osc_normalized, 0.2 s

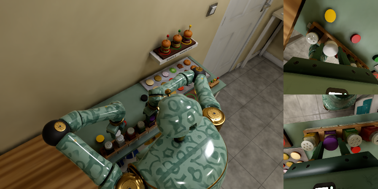R 338 -146 102, 0 -1 -100, -11 99 -1, 45. L 362 82 129, 0 0 -100, 45 -89 0, 45. Base. Camera -86 384 1144, 44 -44 -78, -62 -78 9

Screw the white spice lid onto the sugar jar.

[-0.001, 0.002, -0.001, 0.004, -0.003, -0.658, 0.35, 0.000, 0.000, 0.000, 0.000, 0.000, 0.000, 0.33, 0.000, 0.000, 0.000]
